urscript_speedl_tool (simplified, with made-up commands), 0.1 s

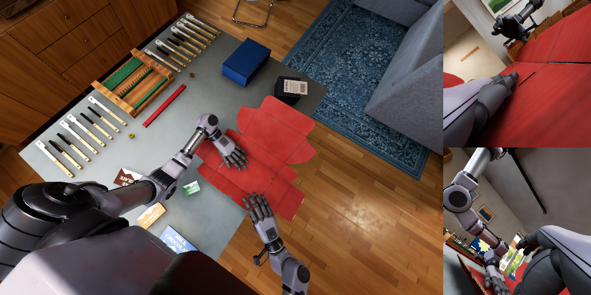R 108 685 -13, -38 50 78, -22 -86 45, 96, tips 16 -22 119, 26 106 124, 5 107 125, -16 106 122, -39 98 105. L 36 813 211, 26 93 -24, -68 36 64, 32, tips 55 -104 75, 31 -146 94, 5 -156 98, -20 -147 95, -44 -123 85. Base. Camera 1523, 0 95 31, 100 0 0

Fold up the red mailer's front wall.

right: speedl(in_tool([-0.031, 0.128, 0.070, 0.33, 0.29, -0.18]), a=5)
right: rq_move(0)
right: set_thumb([0.001, 0.020, 0.004])
right: set_index([0.000, 0.000, 0.000])
right: set_middle([0.000, 0.000, 0.000])
right: set_ring([0.000, 0.000, 0.000])
right: set_little([0.000, 0.000, 0.000])
left: speedl(in_tool([0.000, 0.000, 0.000, 0.00, 0.00, 0.00]), a=5)
left: rq_move(210)
left: set_thumb([0.000, 0.000, 0.000])
left: set_index([-0.001, 0.010, 0.012])
left: set_middle([0.000, 0.018, 0.011])
left: set_ring([0.000, 0.000, 0.000])
left: set_little([0.000, 0.000, 0.000])
set_base([0.000, 0.000, 0.00])
